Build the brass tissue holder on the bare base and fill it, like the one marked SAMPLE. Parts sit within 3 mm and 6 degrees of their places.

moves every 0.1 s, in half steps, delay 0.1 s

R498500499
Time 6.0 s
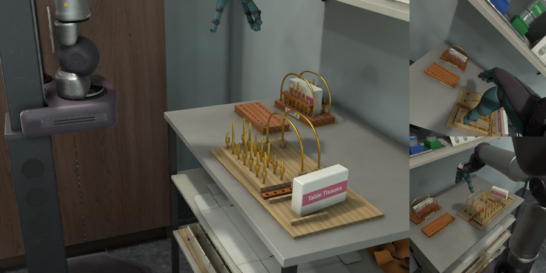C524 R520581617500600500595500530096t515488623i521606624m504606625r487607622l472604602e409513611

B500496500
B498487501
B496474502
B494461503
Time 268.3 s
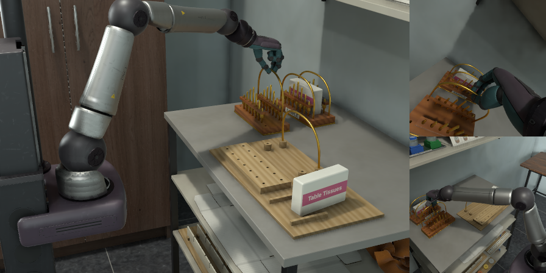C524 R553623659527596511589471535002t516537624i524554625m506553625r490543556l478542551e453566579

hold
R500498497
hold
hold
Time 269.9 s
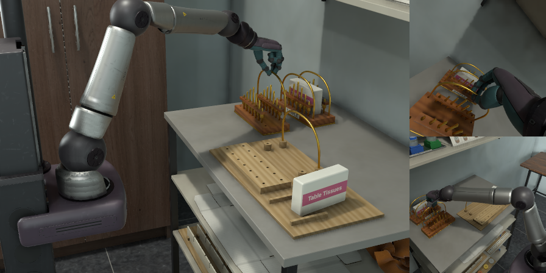C524 R553625659527596510587471540001t516537624i524554625m506553625r490543556l478542551e454566579

R498496499499500502500
R498494499496502505500
R498496499
R498498499
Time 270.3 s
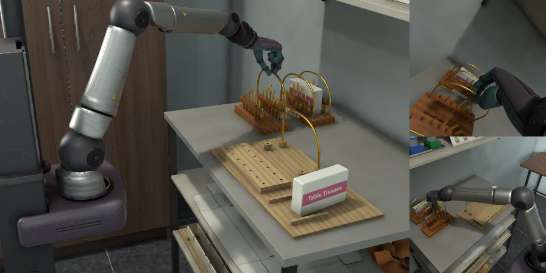C524 R553624659527596509587472540001t516537624i524554625m506553625r490543556l478542551e454566579

hold
R498498499
hold
hold
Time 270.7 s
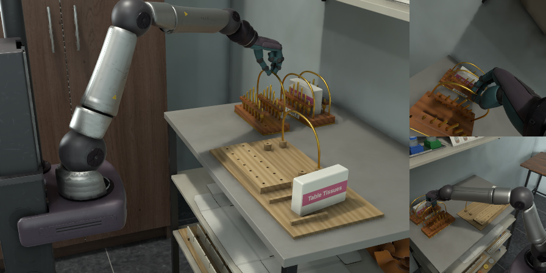C524 R553624659525596508588474540001t516537624i524554625m506553625r490543556l478542551e455567579

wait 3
R500500497
R500504497
R500506497
R500506497
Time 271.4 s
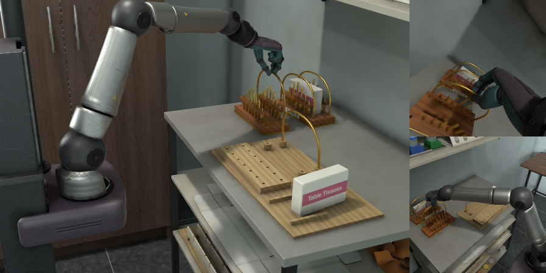C524 R553625659525596508588474540001t516537624i524554625m506553625r490543556l478542551e455567579

R498504496
R498502496
R498502496
hold
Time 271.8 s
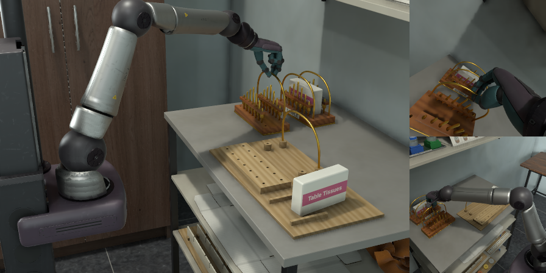C524 R553626659525596508588474540001t516537624i524554625m506553625r490543556l478542551e455567580

hold
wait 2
R501504498502500501500
R501510498
R503518500
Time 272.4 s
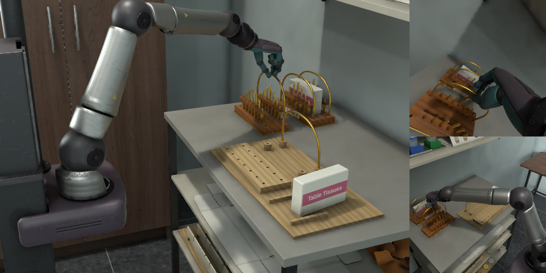C524 R553626659525596508588474540001t516537624i524554625m506553625r490543556l478542551e455567580

R501520498t500509497i499497499m500497498
R501518498t500503499i500499500m500499500
R500512497t500499500i500501500m500501500
Rt500496500i500503500m500503500
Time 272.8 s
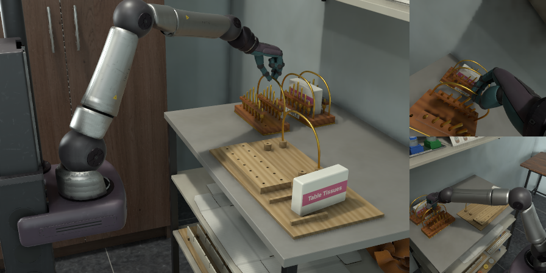C524 R554630659525597508588474539002t516537624i524555625m507554625r490543556l478542551e456568580

Rt500495500i500505500m500505500
Rt500491500i500509500m500510500r500500503l500499504
Rt500494500r500499504l500499503
Rt500497500r500498507l501498506
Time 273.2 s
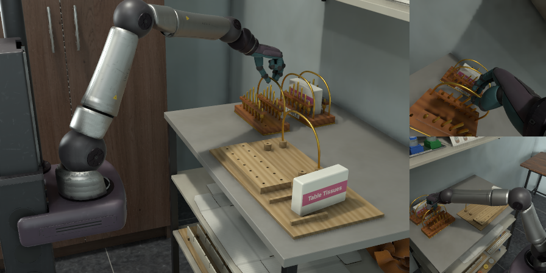C524 R554630659525597508588474539013t515531624i524560625m507560625r490543557l478541551e456568581

Rr500499504l500500503
R498496499r500501503l500500503
R498482499r500500502l500500502
R499468494
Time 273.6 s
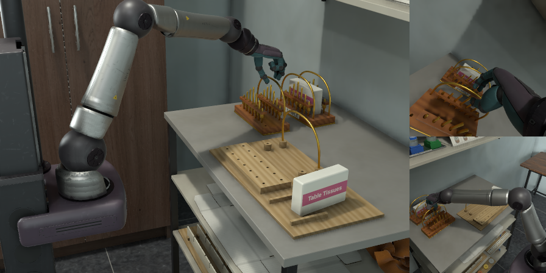C524 R554630659525597508588474539022t515528624i524565625m507565625r490541563l478540557e456568581

R500462480501500498500
R502466458r500500502l501500501
R505478422502502497500r500500502
R508486392502502497500r500499501
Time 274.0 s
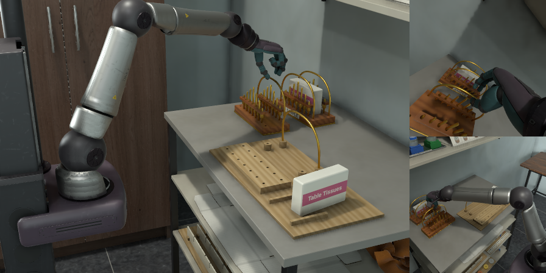C524 R554626658525596508588474539022t515528624i524565625m507565625r490541565l478540558e455567579

R509494368504502495500l500499501
R509496358
R510498353504500495500
R509498352
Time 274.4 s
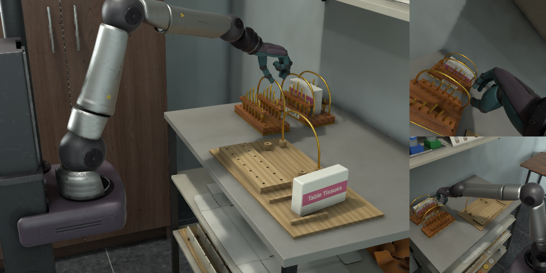C524 R556625640527596510588471538022t515528624i524565625m506565625r490540566l479539560e451562568

R510498351504502495500
R510496351504502495500
R511496352504502495500
R511496352
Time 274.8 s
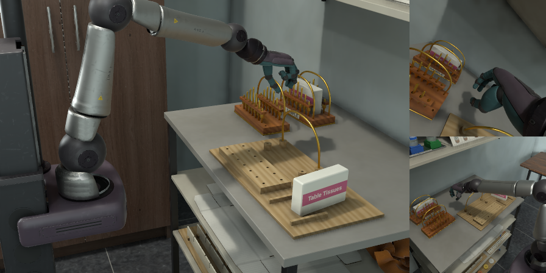C524 R558624617530595511587468537022t515528624i524565625m506565625r490540566l479539560e445558557

R511496352504500495500
R510498353e476494446
R510496363504502495500e478496453
R508498382
